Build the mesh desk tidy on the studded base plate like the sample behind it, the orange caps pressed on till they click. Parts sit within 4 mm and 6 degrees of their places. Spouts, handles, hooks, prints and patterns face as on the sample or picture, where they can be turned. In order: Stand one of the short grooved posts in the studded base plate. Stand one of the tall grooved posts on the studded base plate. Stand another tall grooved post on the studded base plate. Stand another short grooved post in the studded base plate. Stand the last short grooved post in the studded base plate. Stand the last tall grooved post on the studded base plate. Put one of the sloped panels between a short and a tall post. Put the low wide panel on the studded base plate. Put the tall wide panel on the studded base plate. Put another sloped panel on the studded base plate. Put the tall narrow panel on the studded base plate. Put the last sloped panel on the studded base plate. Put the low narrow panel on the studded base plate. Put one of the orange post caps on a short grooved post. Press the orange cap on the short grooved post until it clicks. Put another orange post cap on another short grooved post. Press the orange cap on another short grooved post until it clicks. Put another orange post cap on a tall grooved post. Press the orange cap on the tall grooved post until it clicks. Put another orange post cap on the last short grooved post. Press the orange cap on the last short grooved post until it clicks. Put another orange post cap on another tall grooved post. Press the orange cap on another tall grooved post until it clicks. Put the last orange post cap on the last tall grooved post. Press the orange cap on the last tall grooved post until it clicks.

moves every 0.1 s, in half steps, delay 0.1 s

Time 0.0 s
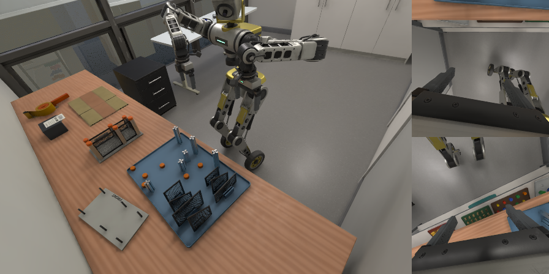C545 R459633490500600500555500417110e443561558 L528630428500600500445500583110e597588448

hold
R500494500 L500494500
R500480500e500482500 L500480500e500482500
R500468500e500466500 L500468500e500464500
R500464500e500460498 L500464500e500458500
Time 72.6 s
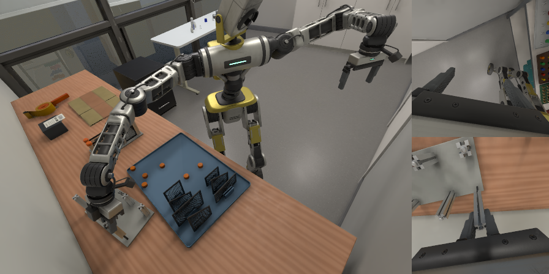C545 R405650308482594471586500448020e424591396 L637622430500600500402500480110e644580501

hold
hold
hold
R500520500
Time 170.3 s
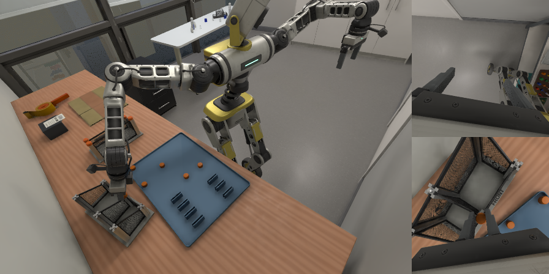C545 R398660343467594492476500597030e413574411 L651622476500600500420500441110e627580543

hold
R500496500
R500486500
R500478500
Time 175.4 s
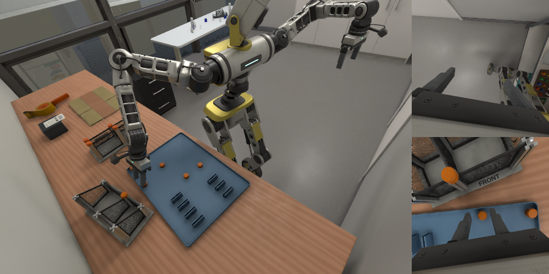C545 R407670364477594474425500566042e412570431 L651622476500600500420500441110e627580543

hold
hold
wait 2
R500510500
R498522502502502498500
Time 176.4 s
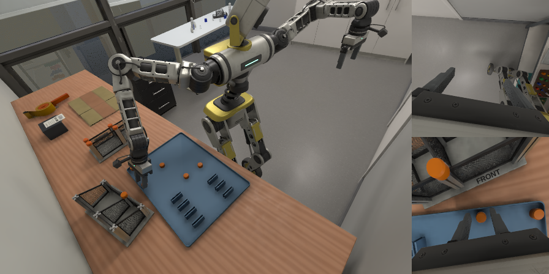C545 R407677364477594475426500567042e411573428 L651622476500600500420500441110e627580543

hold
R500502500
hold
R500500500500500500460
R500500500500500500460
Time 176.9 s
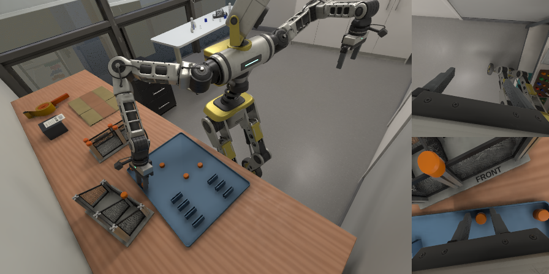C545 R407679364477594475426500567042e410575427 L651622476500600500420500441110e627580543

R500500500500500500460
R500500500500500500490
R500500500500500500490
R500500500500500500490
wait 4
R500490500
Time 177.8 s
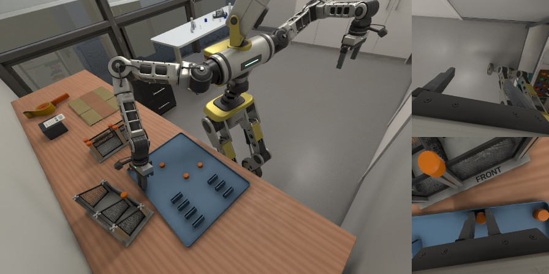C545 R407679364477594475426500567023e410574427 L651622476500600500420500441110e627580543

R500474500
R499456494
R495444488
R486434473500496500500
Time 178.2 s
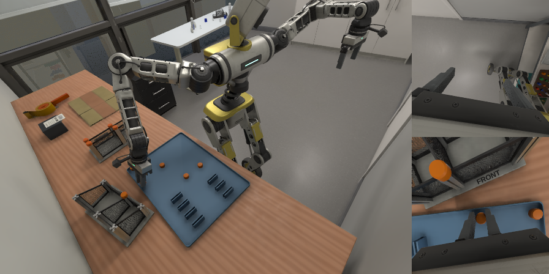C545 R407673364477594475426500567023e411571429 L651622476500600500420500441110e627580543

R478428456500494500500e505484507
R471428439500492500500
R466434429500492500500
R465440421500490500500
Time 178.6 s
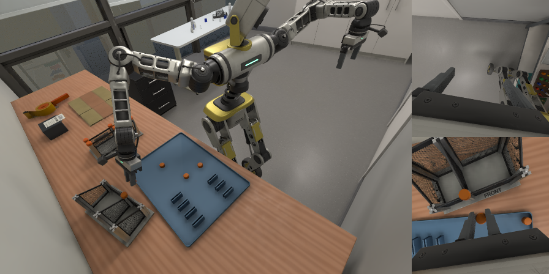C545 R402658355478594474423500564023e412567430 L651622476500600500420500441110e627580543

R461446416500490500500
R459454414498490500500
R460462412498490502500
R461474418500490502500
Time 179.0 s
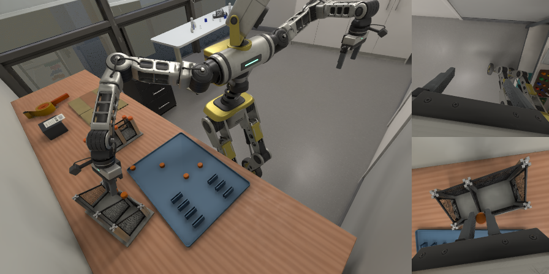C545 R394647338481594473419500558023e412571420 L651622476500600500420500441110e627580543

R464484427500490502500
R473498443
R481510462498496500500
R488512481
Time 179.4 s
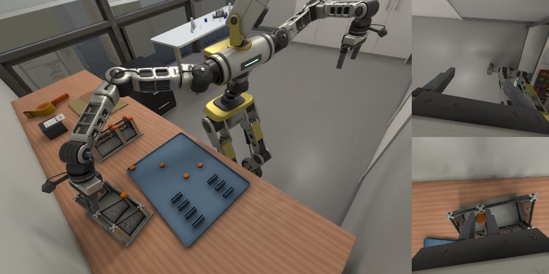C545 R387643322482594472415500553023e413577407 L651622476500600500420500441110e627580543

R495510492
hold
R500502500
hold
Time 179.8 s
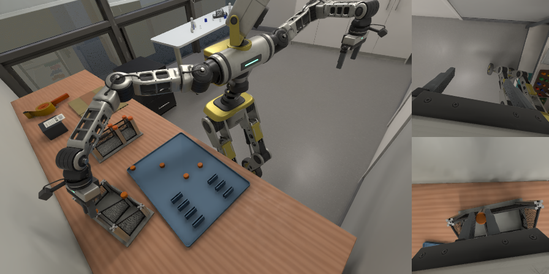C545 R385645319483594471414500552023e414580404 L651622476500600500420500441110e627580543

hold
hold
R498506502
R498512502502500502500
R498514502e498512500
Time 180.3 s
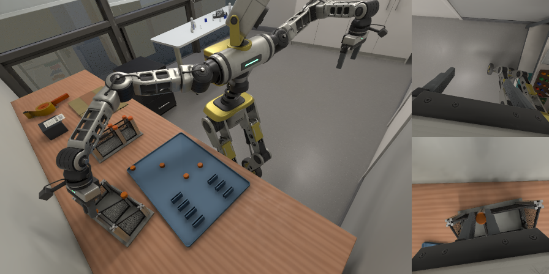C545 R385646320483594471415500552023e414580404 L651622476500600500420500441110e627580543

R500514500e498512500
R500512500e500504500
R500510500
R500508500
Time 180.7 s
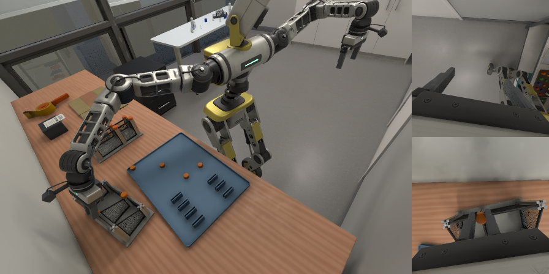C545 R385649320482594472415499552023e414581403 L651622476500600500420500441110e627580543

R500508500
hold
hold
R500482500
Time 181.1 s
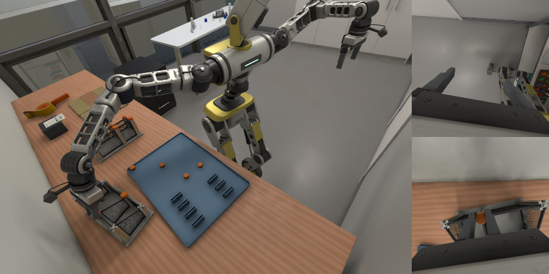C545 R385650320482594471415499552023e414581403 L651622476500600500420500441110e627580543

R504464502
R519466508
R541480514
R561498519
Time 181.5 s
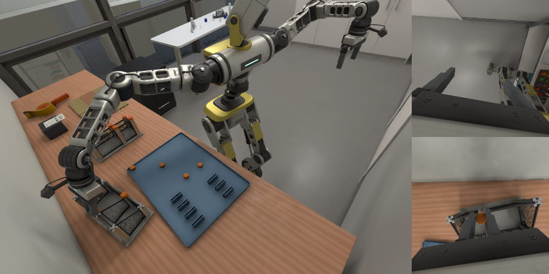C545 R388644321482594472415499552023e413579405 L651622476500600500420500441110e627580543

R574512525
R582522527
R584526527e499488516
R576530525
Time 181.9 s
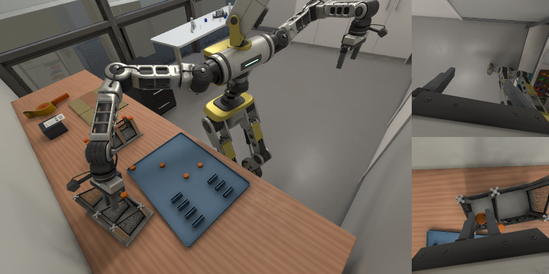C545 R404647326481594472415499552023e413574410 L651622476500600500420500441110e627580543

R565530520
R547530516
R533526511
R518520506
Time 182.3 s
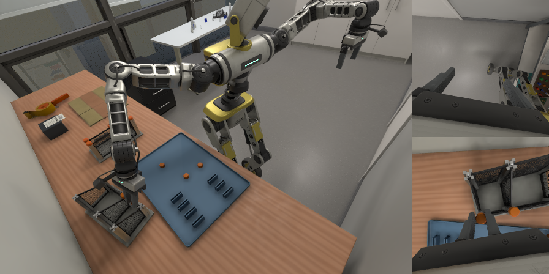C545 R416653330482594472415499552023e413573411 L651622476500600500420500441110e627580543

R506512503
R500506500
hold
hold
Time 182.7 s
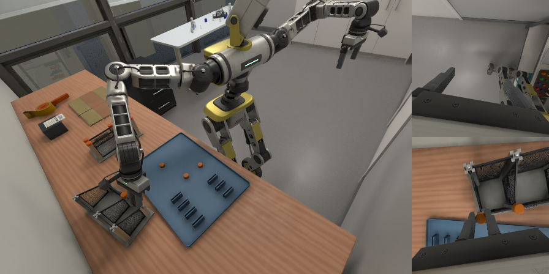C545 R418656331482594472414499552023e413573410 L651622476500600500420500441110e627580543

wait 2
R500506498498500498500
R500514496
R500516498
R502514498
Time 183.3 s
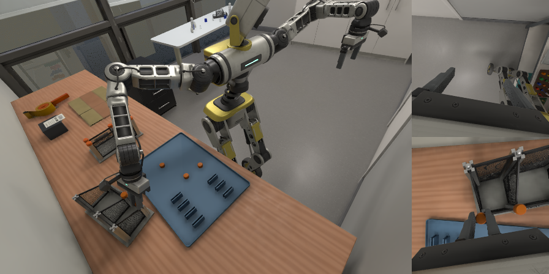C545 R418657330483594471415500552023e413574409 L651622476500600500420500441110e627580543

R502510500
R500510500
R500510500
R500508500
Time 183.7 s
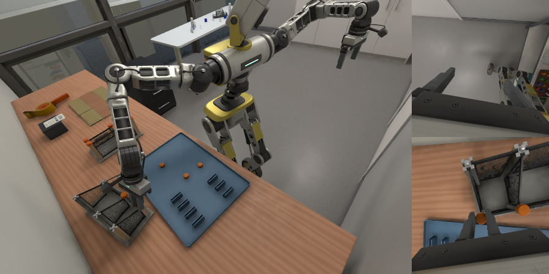C545 R418660330483594471415500552023e413574408 L651622476500600500420500441110e627580543

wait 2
R500502500
R500500500500500500515
R500498500
hold
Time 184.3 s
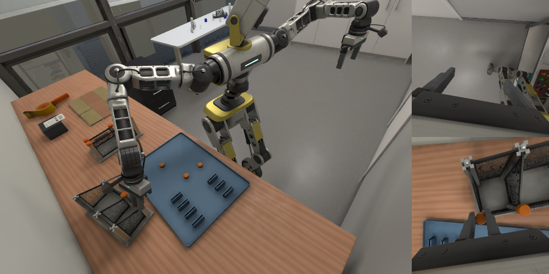C545 R418660330483594471415500552034e414574408 L651622476500600500420500441110e627580543

hold
R500498500
R500488500
R500478500
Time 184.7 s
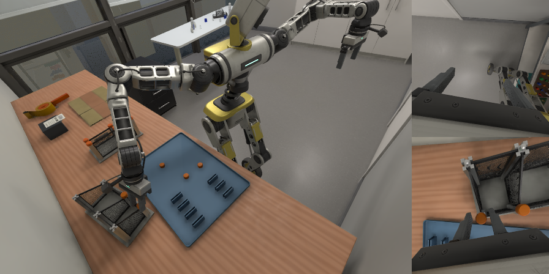C545 R418660330483594471415500552038e414574408 L651622476500600500420500441110e627580543

R502478502
R502486502
hold
R500500500
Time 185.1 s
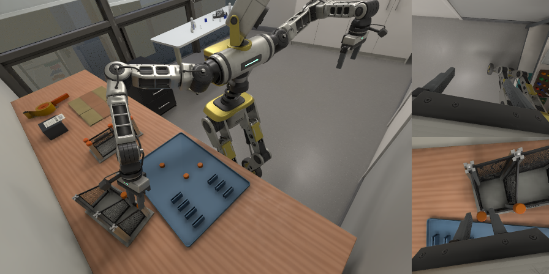C545 R418656330483594471415500552038e413573410 L651622476500600500420500441110e627580543

R500502500500500500462
hold
hold
hold
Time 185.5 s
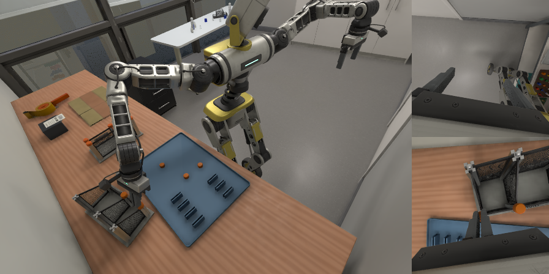C545 R418656330483594471414500552000e413573410 L651622476500600500420500441110e627580543

hold
R500504500
R500510500
R500512500
R500510500
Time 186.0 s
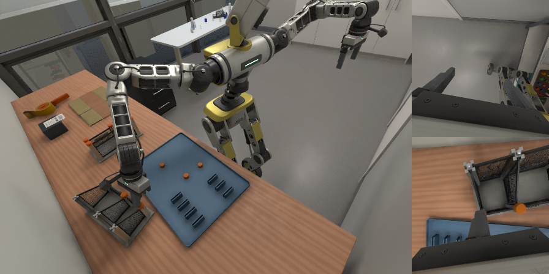C545 R418657330483594471414500552000e413573409 L651622476500600500420500441110e627580543

hold
hold
hold
R500516500
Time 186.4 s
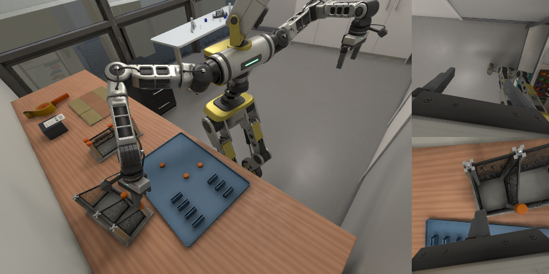C545 R418658330483594470415500552000e414573409 L651622476500600500420500441110e627580543

R498526498
R498530498
R498532496
R498534496
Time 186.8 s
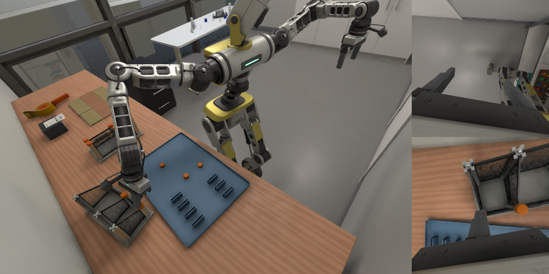C545 R418658330482594470415501552000e414573409 L651623477500600500420500441110e627580543

R498532498
R500518500e498510500
R502506502
R502502502
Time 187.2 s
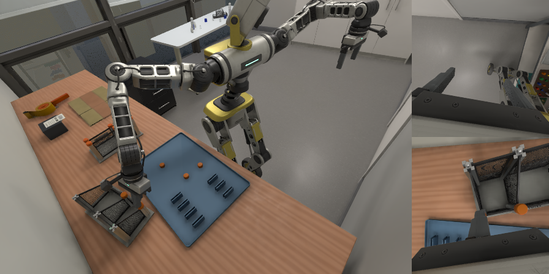C545 R418658330482594470415500552000e413574409 L651623476500600500420500441110e627580543

hold
hold
R500498500
R500490500500500500540
R500478500500500500540
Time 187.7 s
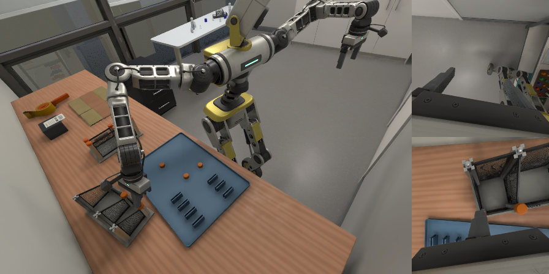C545 R418658330483594471414500552000e413574410 L651622476500600500420500441110e627580543

R504470502500502500530
R511474513502508498500
R522486528504516498500
R532498543504524496500
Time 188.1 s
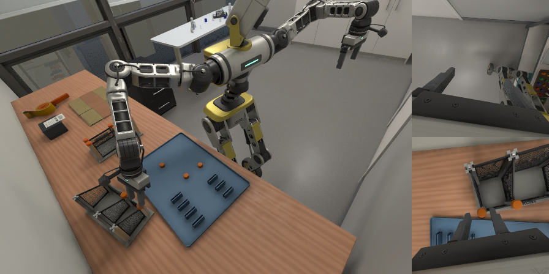C545 R420652332482594472417500555042e413572412 L651622476500600500420500441110e627580543

R542506552504530496500
R545512556504534496500
R547516560505534494500e499498506
R549520561505536494500
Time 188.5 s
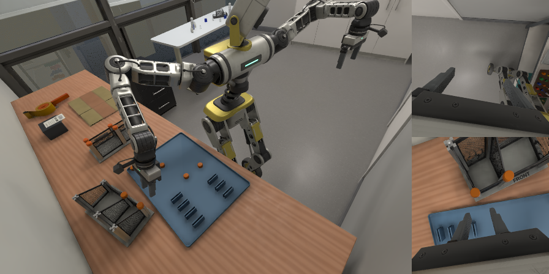C545 R429654344479596480431500573042e414569413 L651622476500600500420500441110e627580543

R549522561505536494500
R549526561505536492500
R549526561505536492500
R549528561505536492500
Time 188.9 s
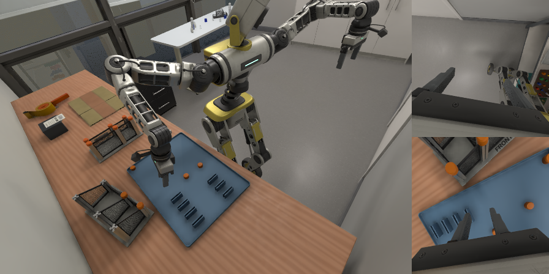C545 R439659357479597488453501588042e414569414 L651622476500600500420500441110e627580543

R549532559505534494500
R546534552503532494500
R540534546503528494500
R529534535501522494500
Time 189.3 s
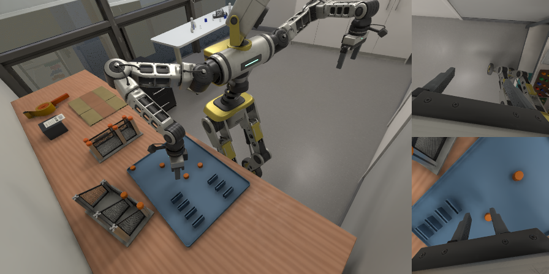C545 R449665369481598495475500597042e414571410 L651622476500600500420500441110e627580543

R520532526500514496500
R511522513500508498500
R506512505
R502506500
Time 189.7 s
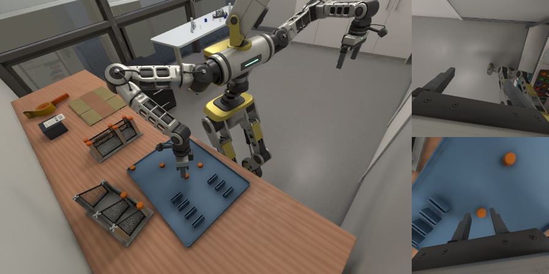C545 R453671373483599497485501599042e414573407 L651622476500600500420500441110e627580543

hold
hold
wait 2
R498510500
R498522500502500502500
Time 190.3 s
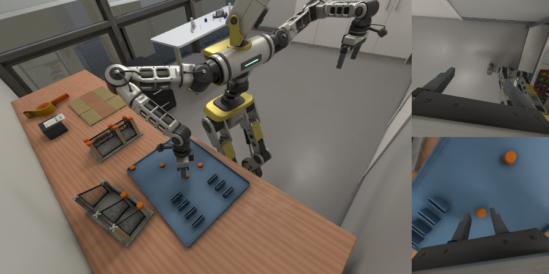C545 R453672373483599497485501599042e414574406 L651622476500600500420500441110e627580543

R500530500
R500530500
R500524500
R500516498
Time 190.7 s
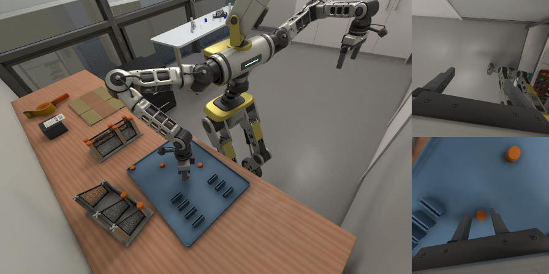C545 R453677373482598498485499599042e415577402 L651622476500600500420500441110e627580543

hold
hold
R500500502500502500460
R500500502500502500460
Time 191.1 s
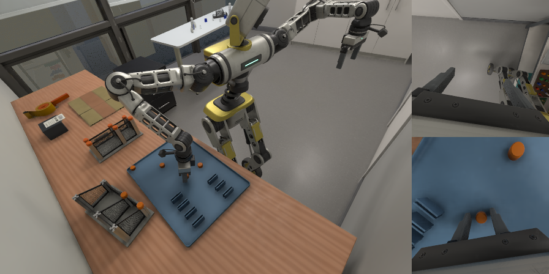C545 R453679373482598498485500599042e415578401 L651622476500600500420500441110e627580543

R500500500500500500475
hold
hold
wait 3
R498486498
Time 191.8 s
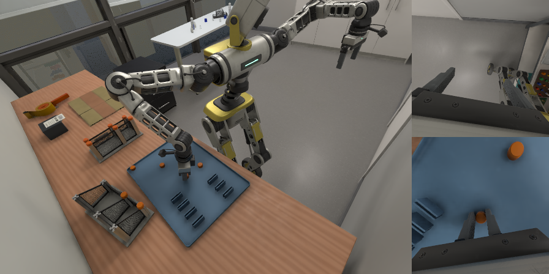C545 R453679373482598498485500599024e415578401 L651622476500600500420500441110e627580543

R495470493e492490525
R486456481500496500500
R475448466500494500500
R461446446500492500500
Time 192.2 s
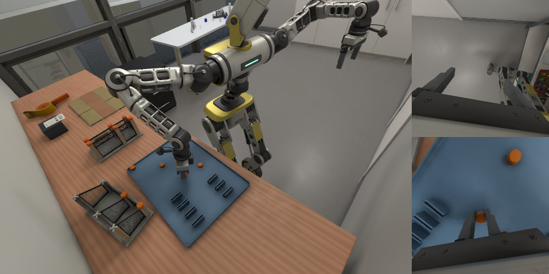C545 R452674371482598498484500599024e414576405 L651622476500600500420500441110e627580543

R451448436500490500500
R446452429500488500500
R444454427500488500500
R442458425500488500500
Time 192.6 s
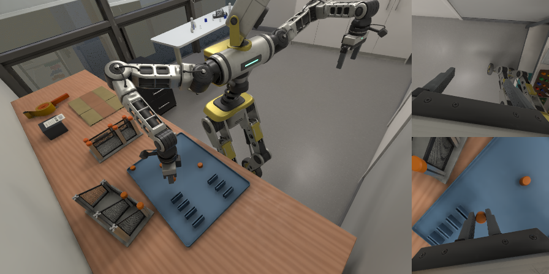C545 R442662358483598497477499597024e414572410 L651622476500600500420500441110e627580543

R442462425498488500500
R442466425498488500500e500520482
R442468425500488502500
R443470423500488502500
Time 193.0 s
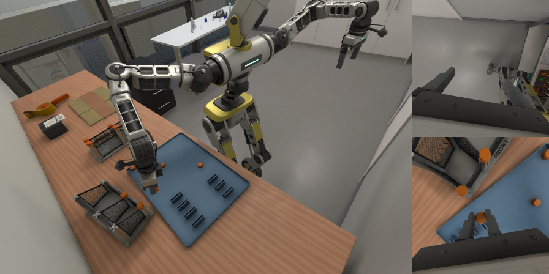C545 R430654342484599495469500595024e414574408 L651622476500600500420500441110e627580543

R441472422500488502500
R441474421500486500500
R441476421498486500500
R444482427498488502500
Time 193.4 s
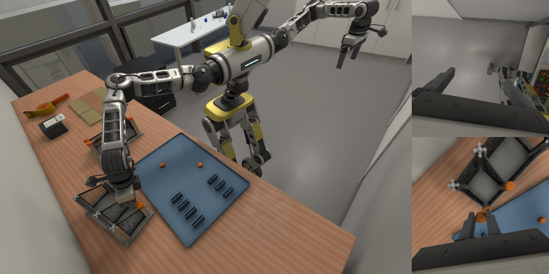C545 R417648325484599494460499592024e416580399 L651622476500600500420500441110e627580543

R451488437498490502500
R462494450500492502500
R471500463
R484506479500498502500
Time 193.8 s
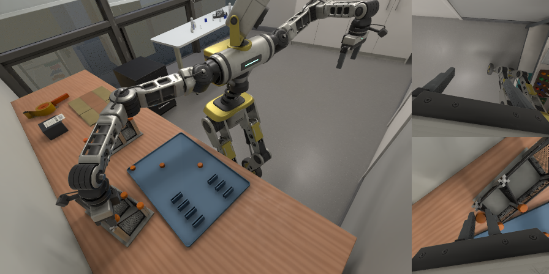C545 R407645312485599492453500588024e421588388 L651622476500600500420500441110e627580543

R493506491
hold
R498502500
hold
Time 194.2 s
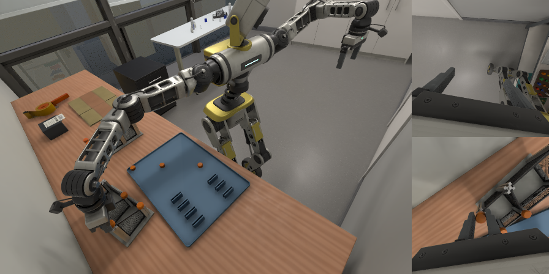C545 R405646309485599492452500588024e423591385 L651622476500600500420500441110e627580543

hold
hold
R498506498
R496512498498500500500
R496516498
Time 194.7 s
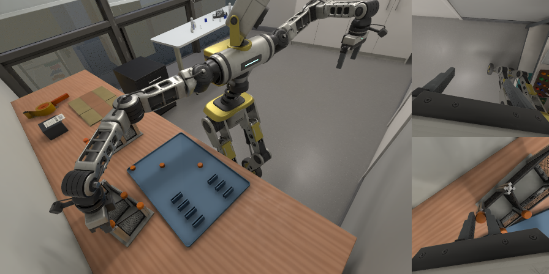C545 R404646309485599492452500588024e423591385 L651622476500600500420500441110e627580543

R498512500
R500510500
R502510500
R500508500
